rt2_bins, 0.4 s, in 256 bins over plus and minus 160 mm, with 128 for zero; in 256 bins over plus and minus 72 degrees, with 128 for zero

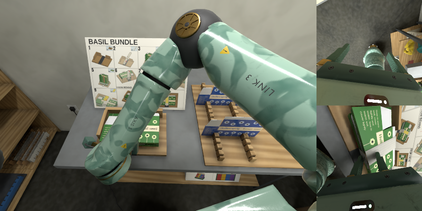R 392 17 60, 59 -17 -79, 76 -23 61, 36. L 309 586 101, -6 -5 -100, 67 -74 0, 110. Base. Head -15 50. Camera 134 -19 538, 62 -17 -77, -26 -97 0

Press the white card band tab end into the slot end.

0 131 127 127 127 127 128 177 128 128 128 128 128 128 0 128 128 128 128 128
